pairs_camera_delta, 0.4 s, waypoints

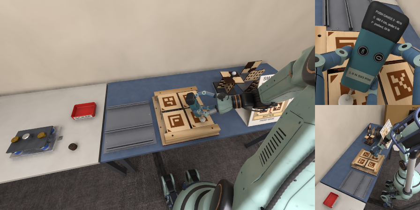R 196 7 573, -86 13 50, 30 -66 69, 68, tips 0 -33 147, 38 24 148, -34 33 147. Base. Head -12 53. Camera 627, 0 -61 -79

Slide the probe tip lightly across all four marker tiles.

position x=-11 y=-49 z=+31 rotation rx=+0.2 ry=-0.2 rz=+0.1 grip=-15 thumb thumb_x=+0 thumb_y=+29 thumb_z=-12 index index_x=-14 index_y=-23 index_z=-6 middle middle_x=+5 middle_y=-15 middle_z=-1 | base forward=+0 left=+0 turn_left=+0.0 | head pan=-0.2 tilt=+0.0
